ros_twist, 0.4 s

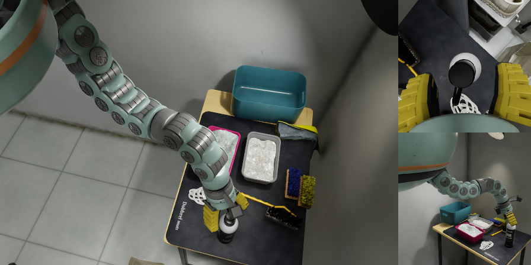R 416 -455 178, 4 -42 -91, -100 -9 0, 64. Camera 233 -623 965, 27 45 -85, 86 -51 0

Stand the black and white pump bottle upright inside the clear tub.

twist: {linear: {x: 0.001, y: -0.014, z: -0.034}, angular: {x: 0.00, y: 0.00, z: 0.00}}
gripper: {position: 0.063}
